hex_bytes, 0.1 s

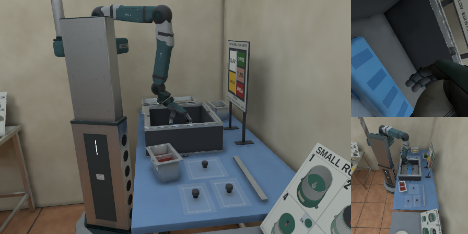R 5 477 1326, -3 94 -35, 99 7 9, 71, tips 15 4 125, 24 90 125, 7 89 125. Base. Camera 1326, -1 30 95, 100 4 0

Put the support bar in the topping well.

7A47EE6FF800800800450800800800800800800800800800800800800
